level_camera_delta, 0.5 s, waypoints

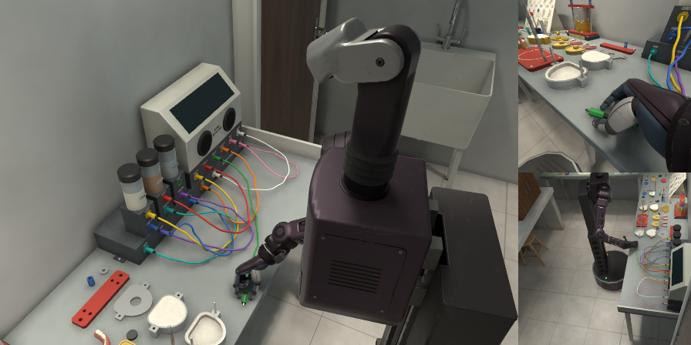R -35 1001 722, -9 80 -59, -99 0 15, 9, tips 14 23 104, 13 54 105, 5 36 63, -8 34 55, -18 33 50. Base. Camera 1012, 0 62 79, 100 0 0

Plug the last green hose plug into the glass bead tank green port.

R501502500500500500491t499505500i500492500m500500500r500501500l500500500 B500500500
